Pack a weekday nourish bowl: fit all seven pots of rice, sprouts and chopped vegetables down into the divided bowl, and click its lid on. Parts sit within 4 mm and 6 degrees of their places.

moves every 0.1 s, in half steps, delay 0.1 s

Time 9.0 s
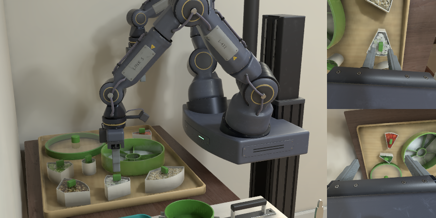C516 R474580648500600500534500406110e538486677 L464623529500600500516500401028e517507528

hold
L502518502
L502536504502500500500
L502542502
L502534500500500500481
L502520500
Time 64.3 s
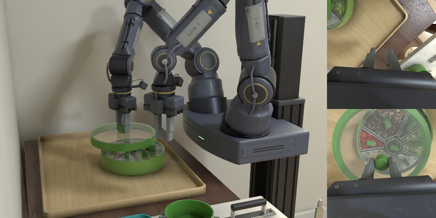C516 R468617589500600500564500423031e477506646 L500601529500600500581500442029e554486534

R524504487
hold
R502498502
hold
R500500502
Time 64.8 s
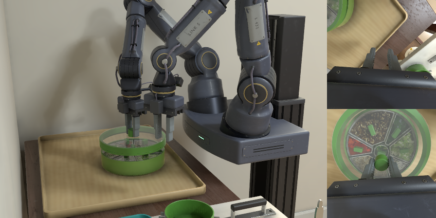C516 R472618586500600500564500423031e477506644 L500601529500600500581500442029e554485534

R500514502
R500526502
R502528502
R502522500
R502520500
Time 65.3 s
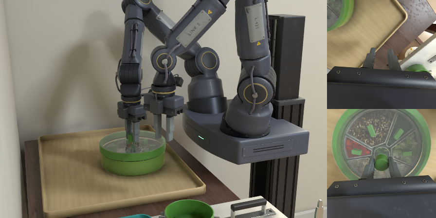C516 R472624586500600500564500423031e475509641 L500601529500600500581500442029e554485534

R502518500
R502518500
R502526502
R502532502
R502534502
